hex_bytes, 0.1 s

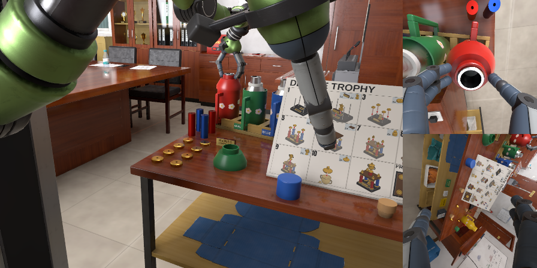R 114 48 350, 41 60 69, -14 -70 70, 126, tips 0 -75 146, 12 74 147, -12 74 147. L 120 183 1336, 1 100 0, -79 0 61, 59, tips 0 39 146, 12 -37 147, -12 -37 146. Base. Camera 405, 0 32 95, 100 -1 0

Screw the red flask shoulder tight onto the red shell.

8008008008008008000008008008008008008008008008008007FC8028067FB7F486A800800800800800800800800800800800800
